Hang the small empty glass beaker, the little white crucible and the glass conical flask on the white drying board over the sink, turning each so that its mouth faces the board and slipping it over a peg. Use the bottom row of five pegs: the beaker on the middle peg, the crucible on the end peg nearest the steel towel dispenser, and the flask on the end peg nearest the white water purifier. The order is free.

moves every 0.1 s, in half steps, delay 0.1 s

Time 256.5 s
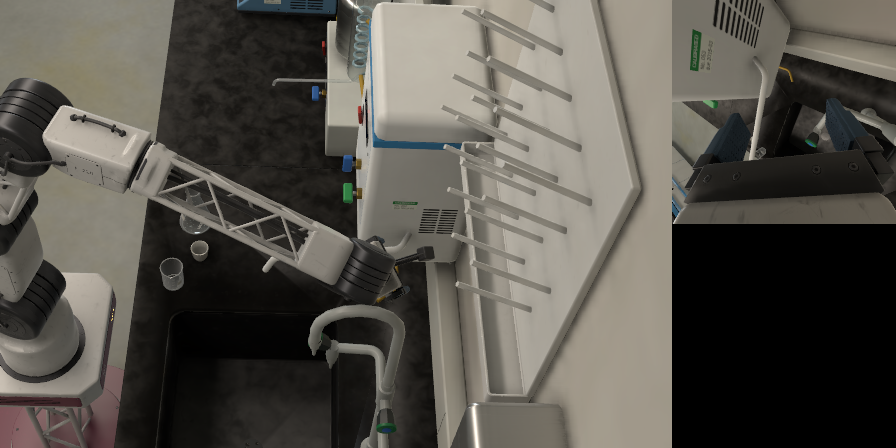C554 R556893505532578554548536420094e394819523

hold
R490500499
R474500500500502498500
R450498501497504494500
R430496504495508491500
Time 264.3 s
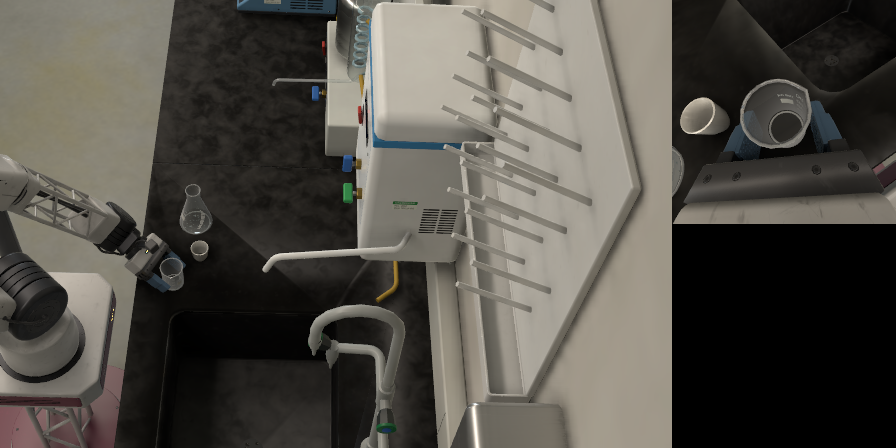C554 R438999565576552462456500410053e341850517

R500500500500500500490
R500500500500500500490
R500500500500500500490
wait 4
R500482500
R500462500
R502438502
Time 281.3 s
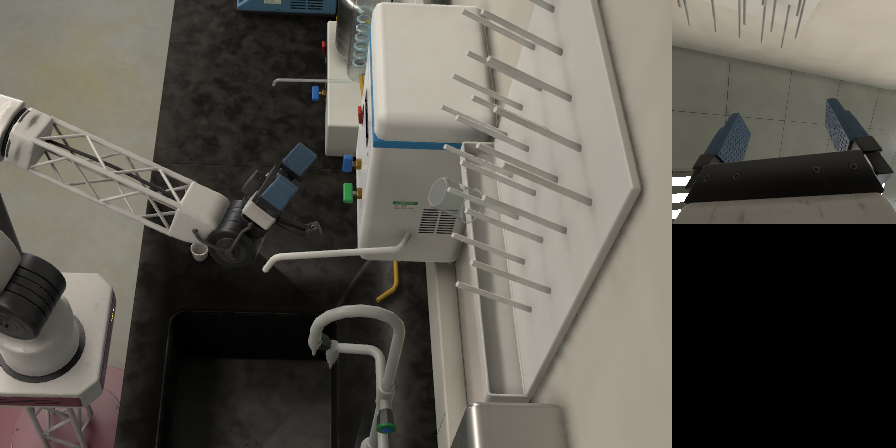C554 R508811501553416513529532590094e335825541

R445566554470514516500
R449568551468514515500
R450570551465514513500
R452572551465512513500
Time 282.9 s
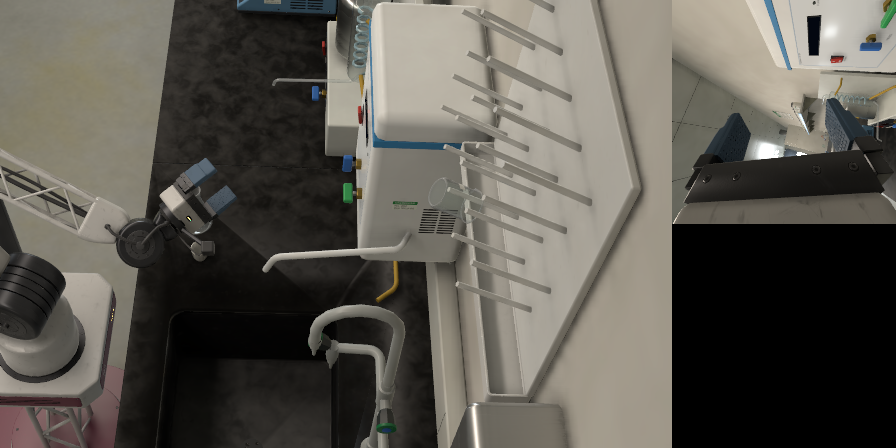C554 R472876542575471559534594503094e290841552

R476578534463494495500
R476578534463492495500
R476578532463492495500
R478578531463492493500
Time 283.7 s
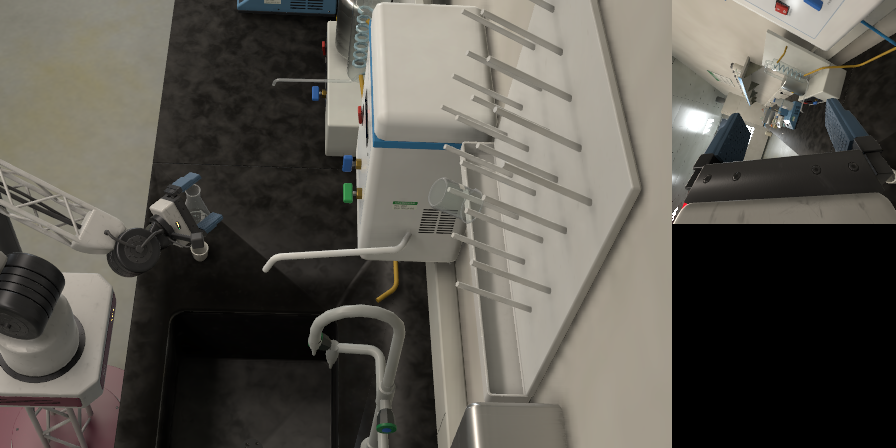C554 R462909556566501575545579459094e290845548

R483576525466486488500
R483576523466484488500
R483576523466484488500
R483576523468484488500
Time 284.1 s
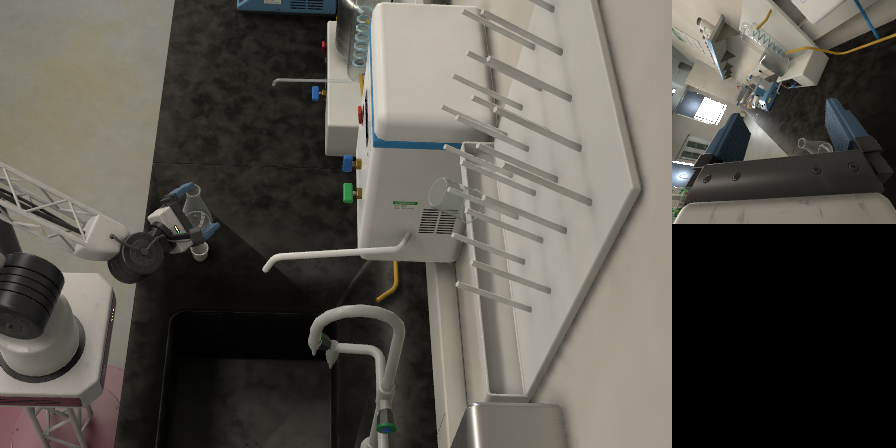C554 R459925561559515579556563446094e293846545

R483576521468484488500
R482574519468482488500
R484574518468480488500
R486574516470480488500e524508485
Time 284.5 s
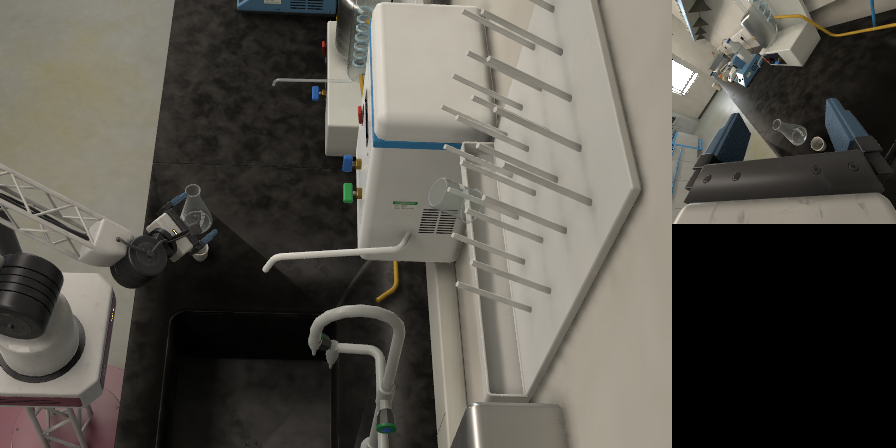C554 R455941565551528581568544442094e297846541

R486574516472480488500
R486574514472480486500
R486574514472478486500
R486572512472476486500
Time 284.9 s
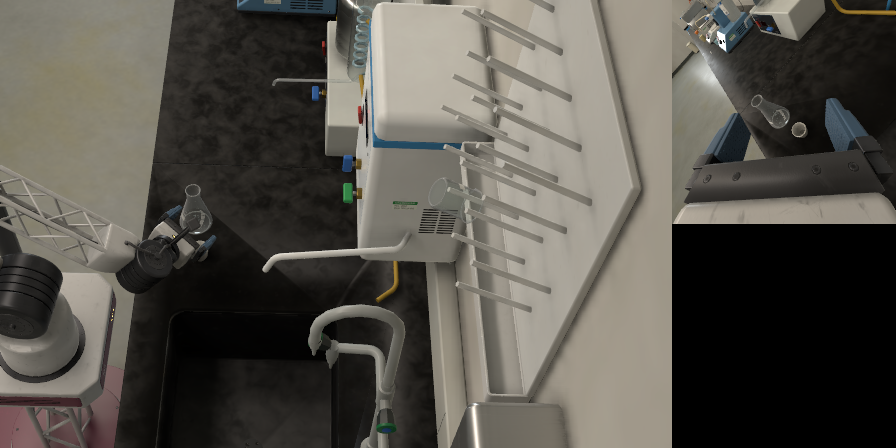C554 R452957569542541581581524446094e303848538

R486574512472476488500
R486580512474478487500
R485584510478480487500
R485584508484484490500e537520491
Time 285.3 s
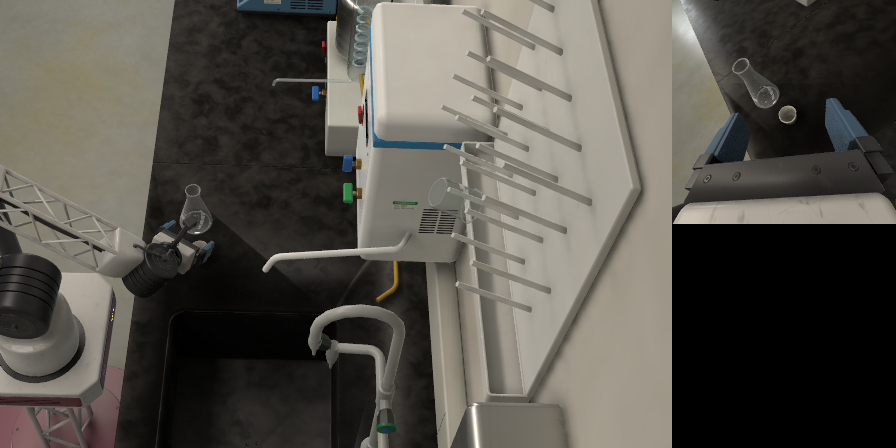C554 R449972571534551579589508456094e309849535

R487576508489490495500e535520493
R491564505
R492550503
R494538501500500500500
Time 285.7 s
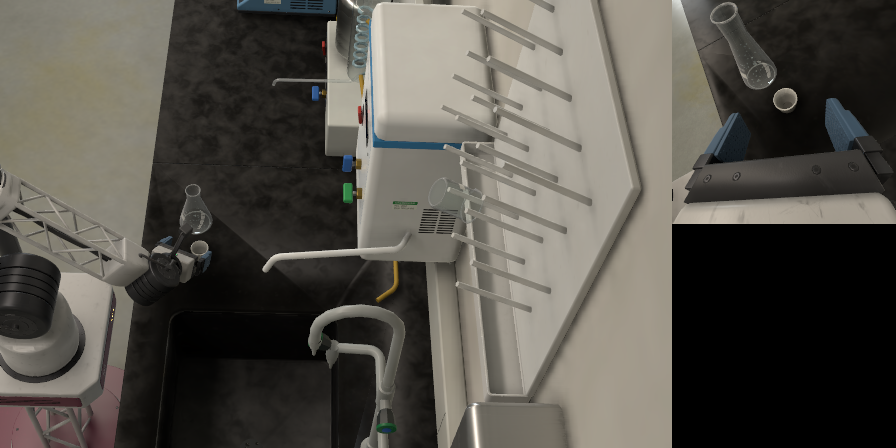C554 R447989573530556577593500463094e318854534

R496526501
R496514501
hold
R500500500
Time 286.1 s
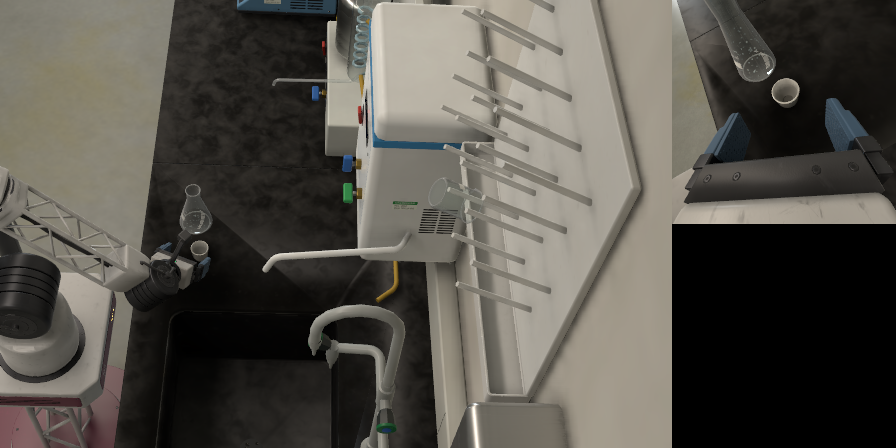C554 R446994573530556577593500463094e320855534

hold
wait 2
R503506508
R506512515
R511522523
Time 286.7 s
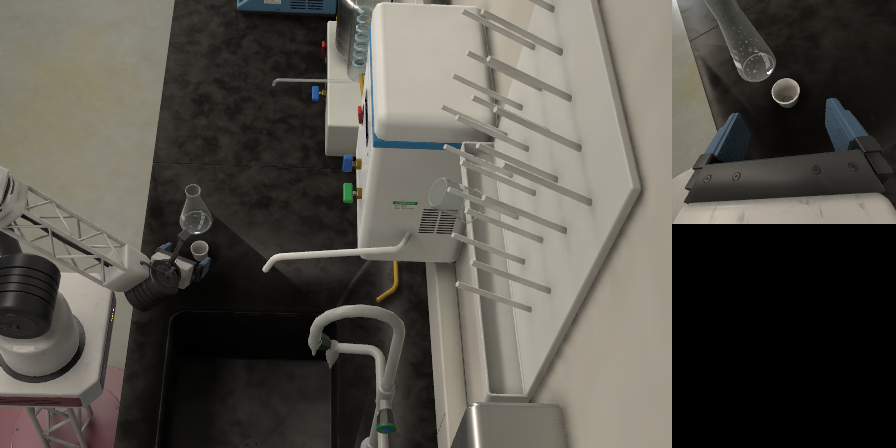C554 R446994574530556577593500463094e322855533

R514528530
R518532540
R520536544498502500500
R518532540
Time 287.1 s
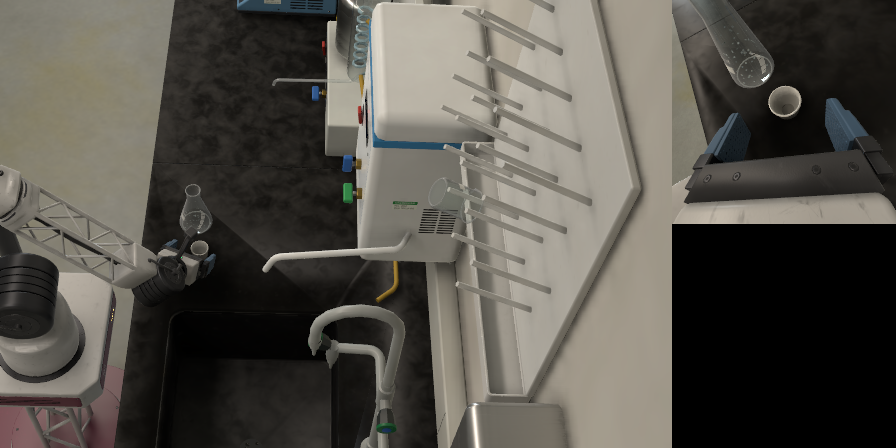C554 R449999580530556577593500463094e328857531

R515526534500500500500
R511518525
R506512517
R503504510
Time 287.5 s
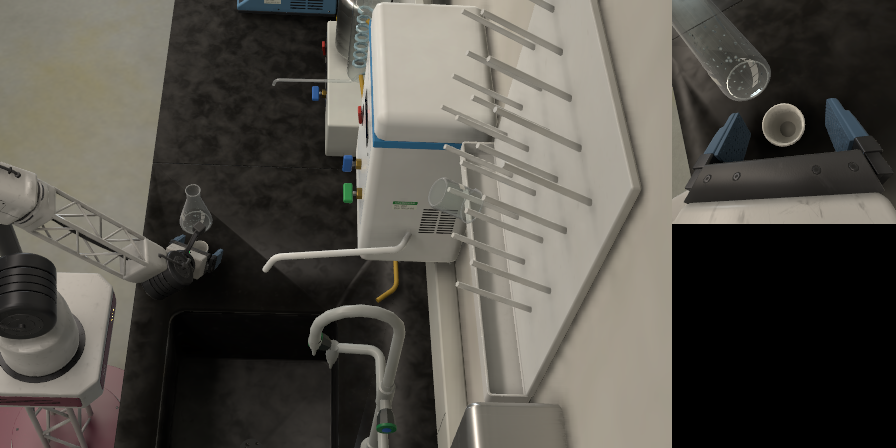C554 R452999587530557576593500463094e335860530

hold
hold
R500500500500500500460
R500500500500500500460
R500500500500500500460
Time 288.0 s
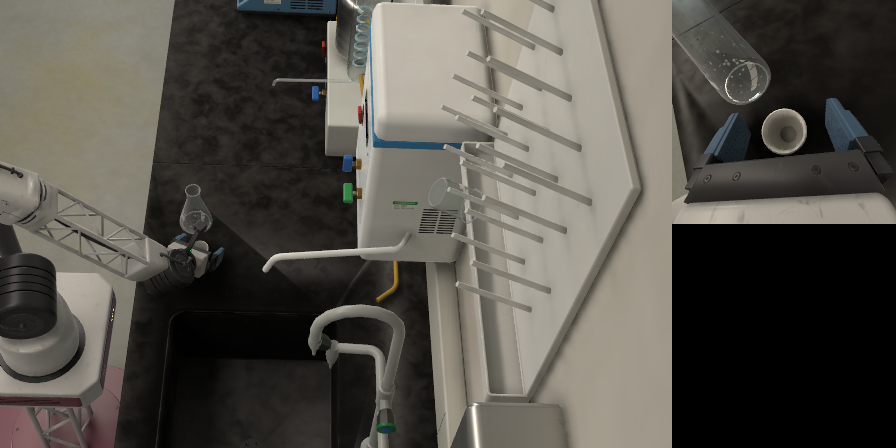C554 R453999589530557577593500463094e336860530

hold
R500500500500500500460
R500500500500500500460
R500500500500500500460
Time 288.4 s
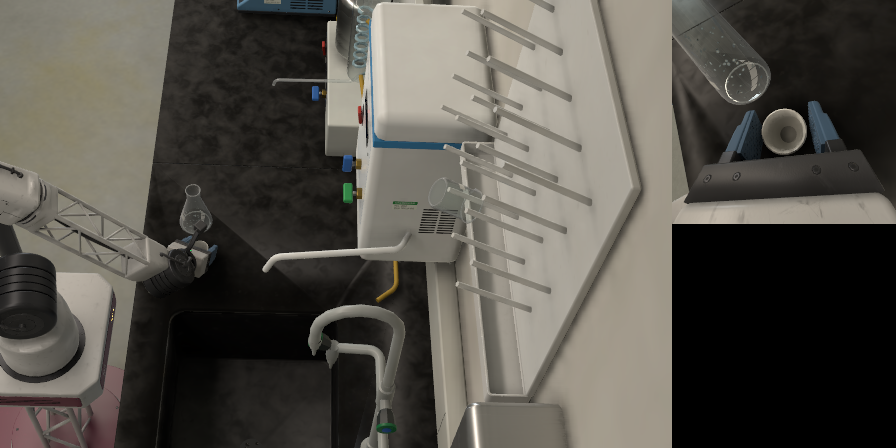C554 R453999589530557577593500463054e336860530

R500500500500500500460
R500500500500500500460
R500500500500500500490
R500500500500500500490
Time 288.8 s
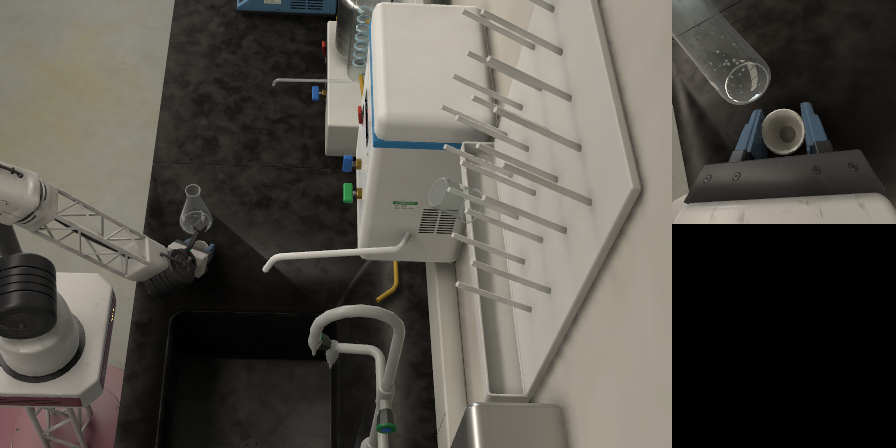C554 R453999589530557577593500463041e336860530

R500500500500500500490
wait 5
R500484500
R502464500
R502438500e458478492
R502420498
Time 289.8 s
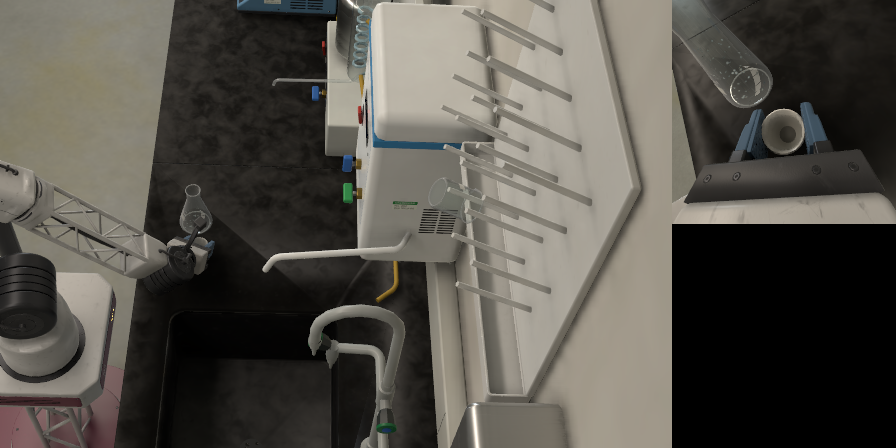C554 R453999589531557576593500463041e331857529

R503402495
R503394492502502502500
R505388489506506503500
R506390485513512506500
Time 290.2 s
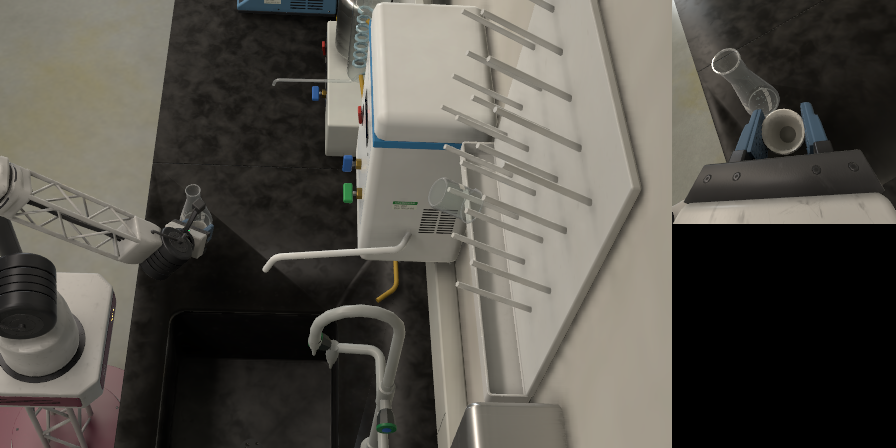C554 R453980587532556577592501461041e322852528

R510394483520518511500
R509402481524522515500
R511410480526522515500e447496509
R511416478526522515500
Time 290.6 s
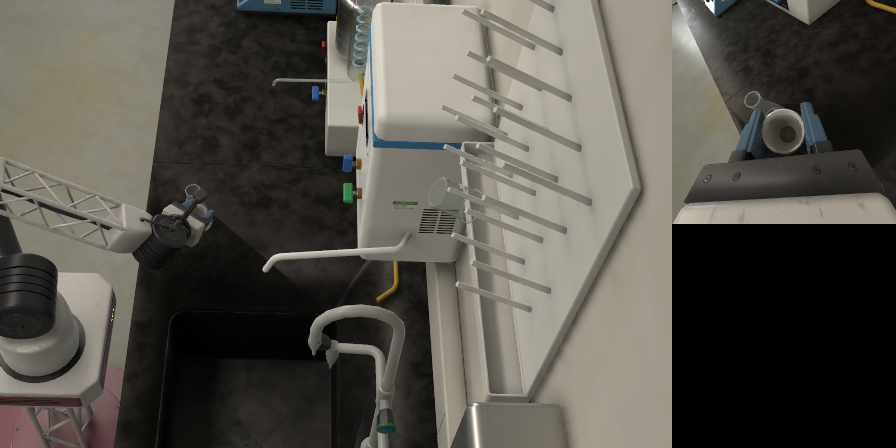C554 R455956583539546580584517449041e306847528

R511418476528522514500
R511416476530522514500
R514416472530522512500
R514418470530522512500
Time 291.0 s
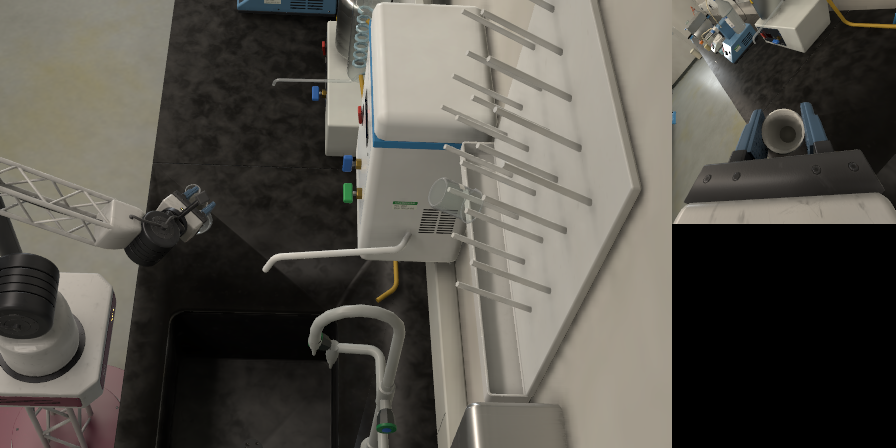C554 R457940578546536581574535443041e299846531

R514418470530520514500
R516418468530518514500
R517418465532518512500
R517418463532518512500
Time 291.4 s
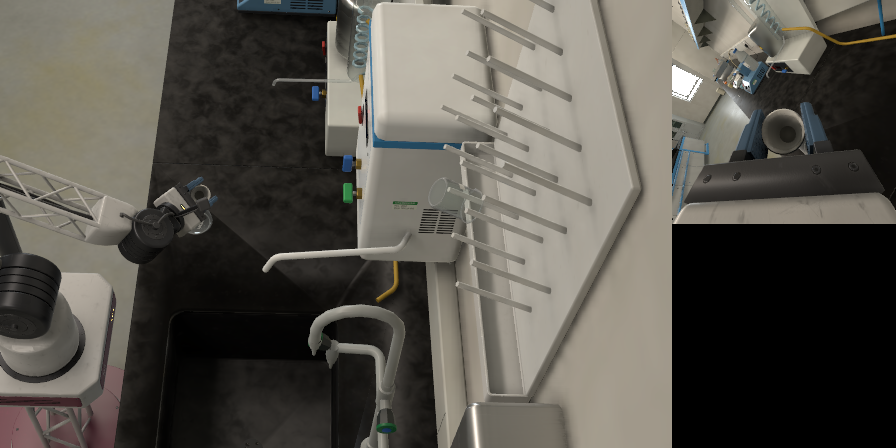C554 R461921570556521580560557443041e291845537

R517418461532516512500
R519418459534514512500
R518418457536514509500
R520418455536514509500
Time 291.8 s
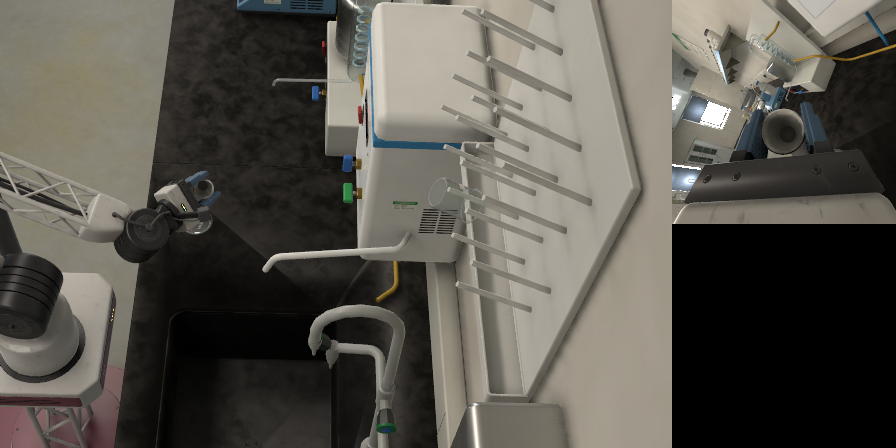C554 R464905563563509577549573452041e289844542

R522418455536514509500
R522418453536512509500
R521418451536510509500
R523420448537510507500
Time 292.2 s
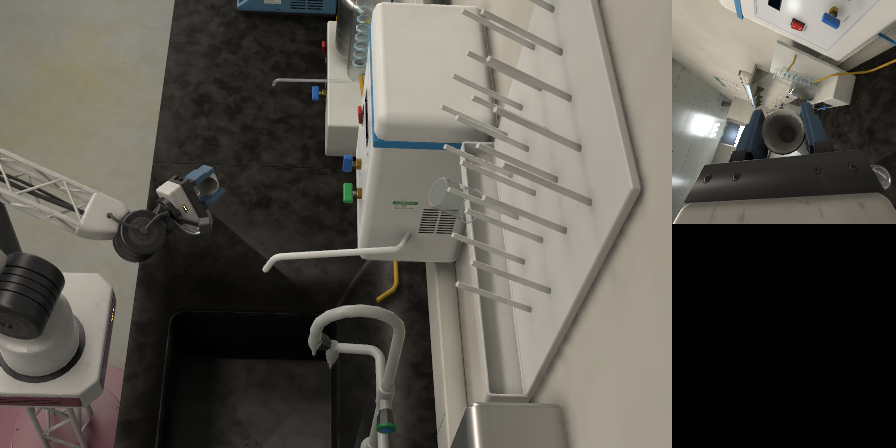C554 R469888553570494572540586468041e289842548

R525418448537508505500
R527420446537508505500
R527420444539506505500
R526420442539506505500
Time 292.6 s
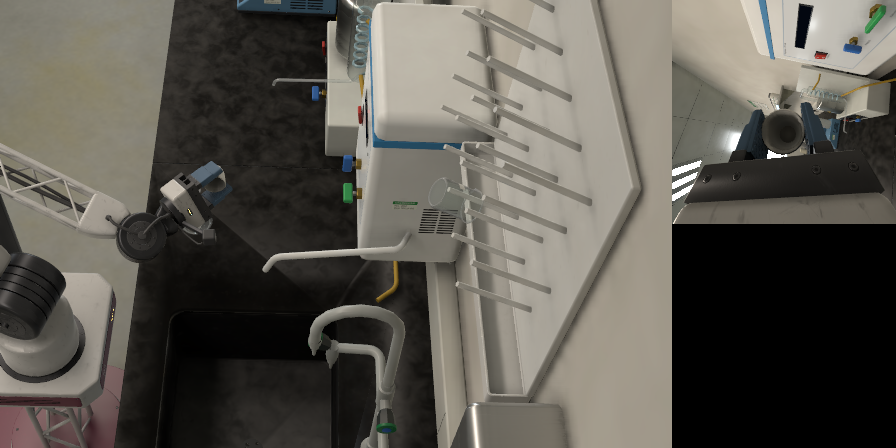C554 R475868540574477563534594494041e294838554

R528422440539504503500
R530420439538502501500
R532422437538502501500
R533422435538502499500
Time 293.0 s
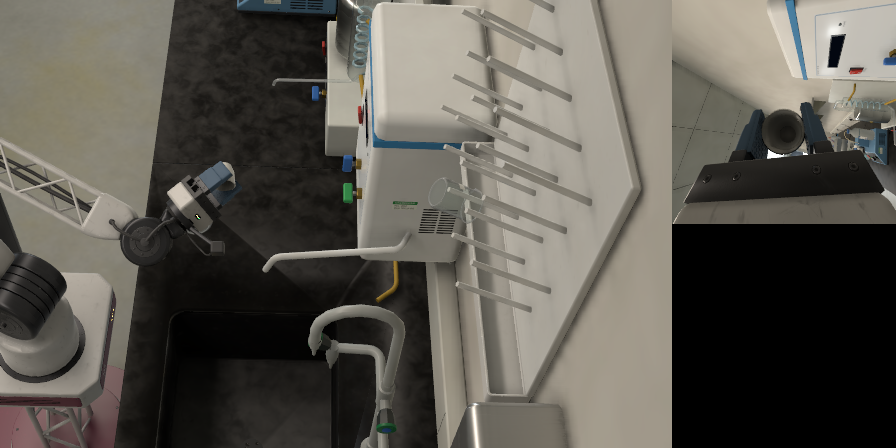C554 R480854529576464555532593517041e299835555

R535424433540500499500
R535424431540498497500
R537424428540496495500
R539424428537494493500
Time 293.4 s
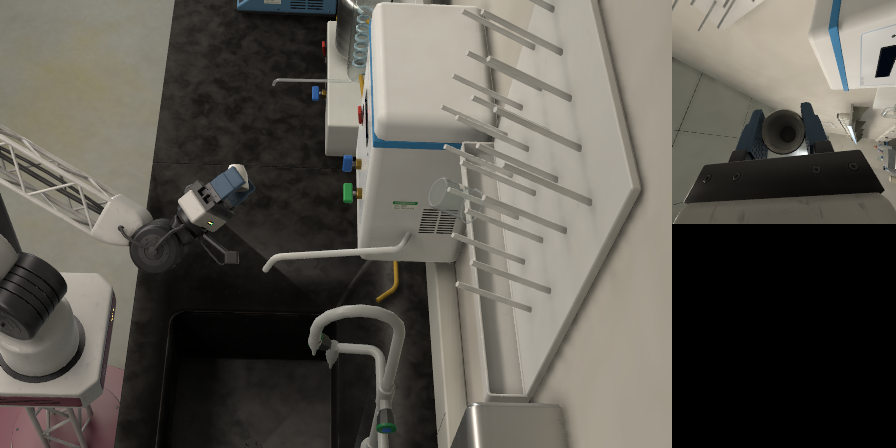C554 R487837514575450543532584543041e308831555

R540424426537494493500
R542428426537492491500
R546430423537490489500
R548430421537490489500
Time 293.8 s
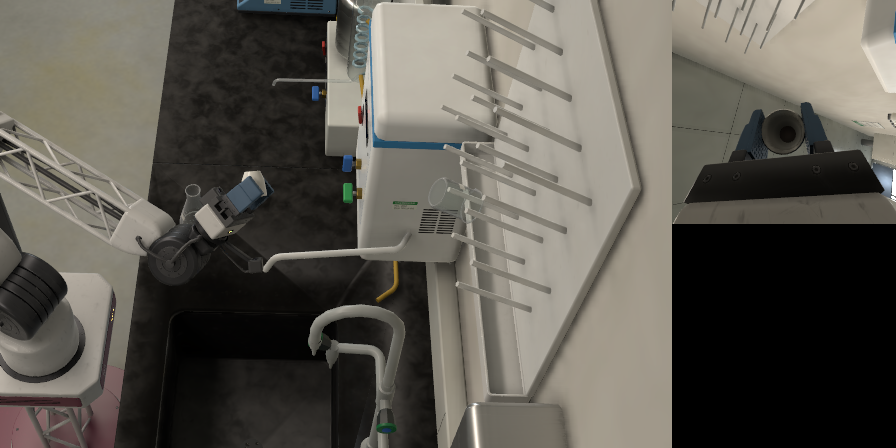C554 R496822498569435532533568566041e321827551

R548432421535490487500
R550434422532488485500
R554438422530486484500
R556440420530484484500
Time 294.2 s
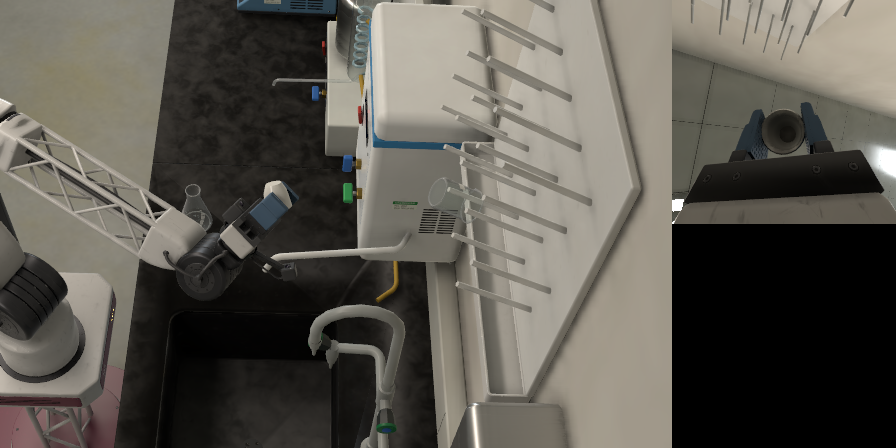C554 R507807482560423520532547583041e337823544

R558444419528484482500
R560446421526484480500
R562450423524482481500
R564452425523480479500
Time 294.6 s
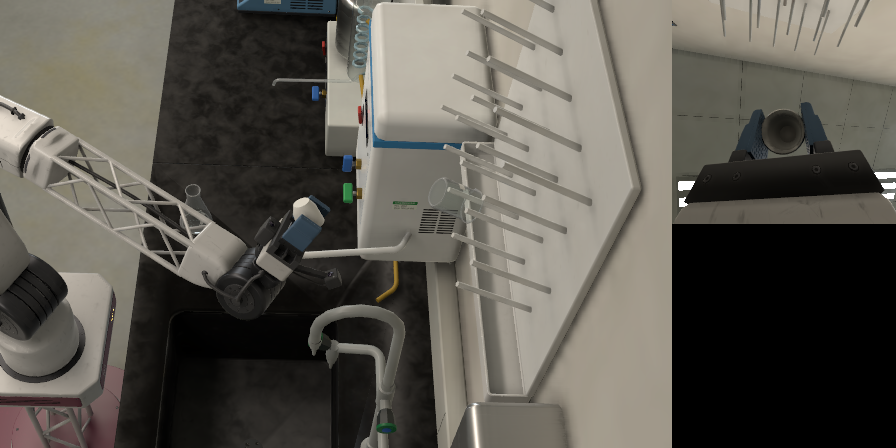C554 R520793463546412510524523594041e361820532

R568458424521480479500
R575462425517480479500
R579466429515480478500
R582470434513480476500
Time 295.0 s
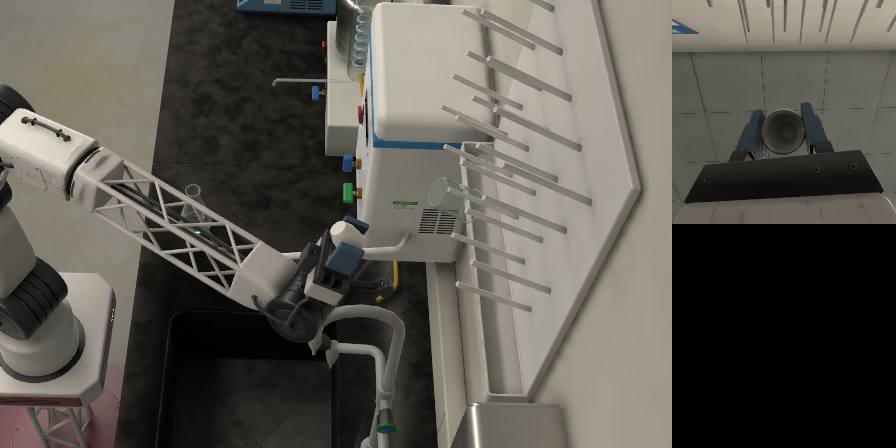C554 R535785447530405504512508599041e383822519

R587478440511482480500
R590486447508484485500
R589492459505488489500
R585498470503494492500
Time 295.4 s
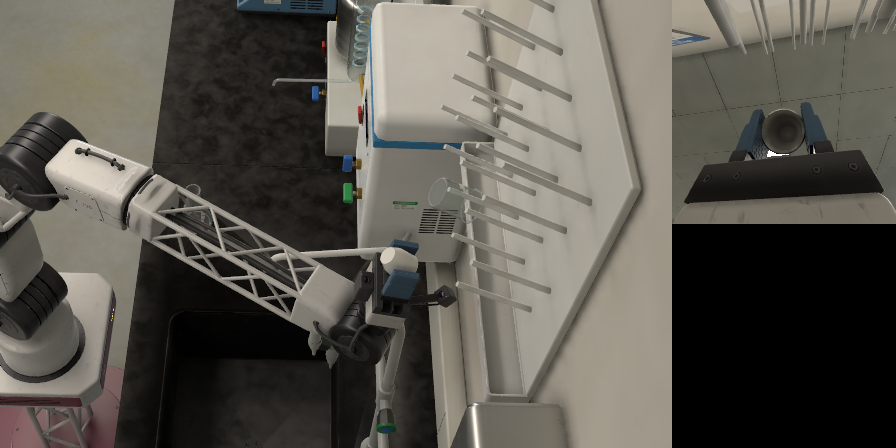C554 R553781436518402501500501600041e406828508

R570502482
R552504493
R528502500
hold
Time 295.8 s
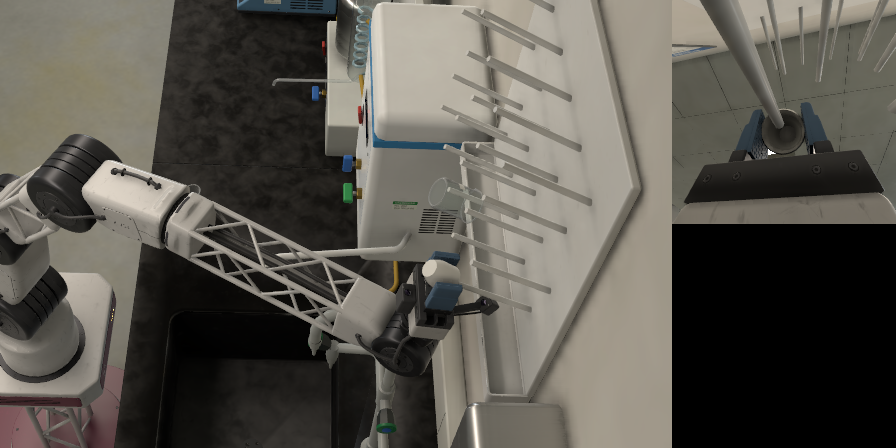C554 R565781433516401500500500600041e417833503

hold
hold
R506504499500498500500
R514508500
R522518501
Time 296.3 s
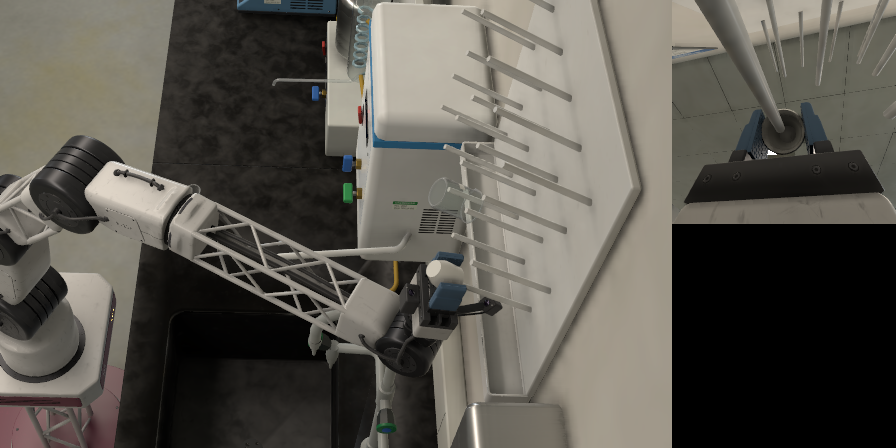C554 R566782433516401500499500600041e418833503

R524524501
R524528501
R522528499
R518524500
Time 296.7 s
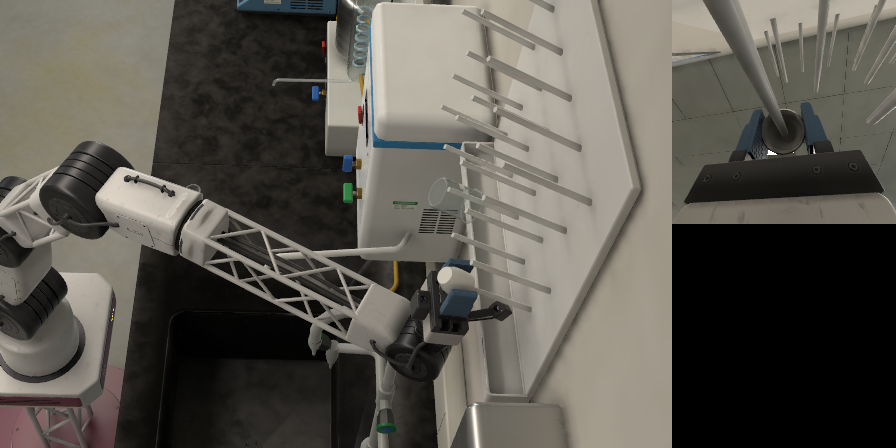C554 R571787433516401500499500600041e423836502

R512516498
R504506499
hold
hold
